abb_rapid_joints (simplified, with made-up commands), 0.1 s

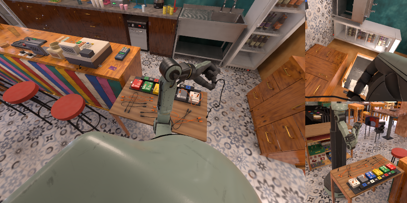R joints -32 31 138 -67 -103 -65, 540 8 455, 20 -90 -38, 98 22 1, 0, tips 23 42 129, 25 66 131, 8 54 76, -13 52 68. Torso joints 669. Base. Head 38 57. Camera 86 43 817, 44 34 -84, 61 -79 0
MoveAbsJ [-31.5,30.5,138.0,-66.7,-103.2,-64.7], v10, fine, tool0;
g_MoveTo 0.0;
Set_thumb [22.6,41.5,128.8];
Set_index [24.6,66.3,130.9];
Set_middle [8.3,53.6,76.0];
Set_ring [-13.5,51.6,67.7];
Set_torso [669.3];
Set_base [0.0,0.0,0.0];
Set_head [37.5,56.6];

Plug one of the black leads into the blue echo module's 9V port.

MoveAbsJ [-31.5,30.5,138.0,-66.7,-103.2,-64.6], v10, fine, tool0;
g_MoveTo 0.4;
Set_thumb [23.3,45.2,127.4];
Set_index [25.6,62.4,128.0];
Set_middle [8.3,53.6,77.5];
Set_ring [-13.5,51.0,69.1];
Set_head [37.4,56.6];
